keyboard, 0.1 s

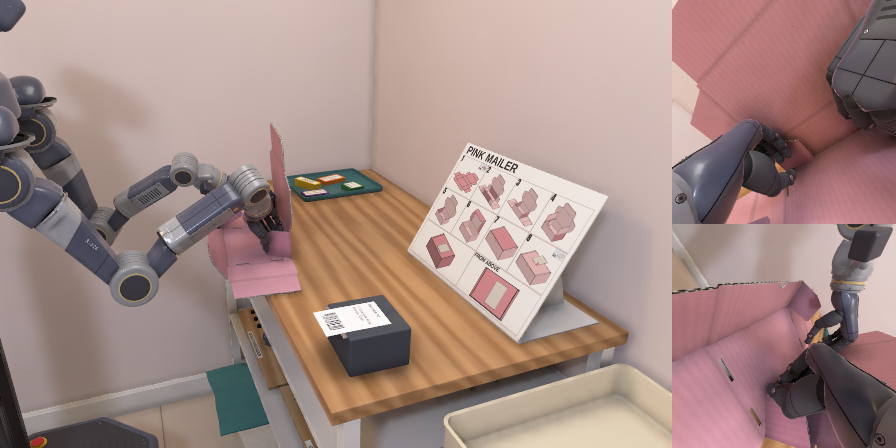R -165 538 1195, 39 90 20, -47 1 88, 0, tips 30 38 121, 20 45 124, 5 35 119, -12 47 122, -27 49 109. L -193 515 1336, 41 90 14, -86 44 -27, 16, tips 15 -31 125, 21 -63 126, 4 -62 125, -13 -63 121, -28 -66 109. Base. Camera 1419, 0 38 93, 100 0 0

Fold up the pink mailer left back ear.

L> a6 r1 w1 k1 j2
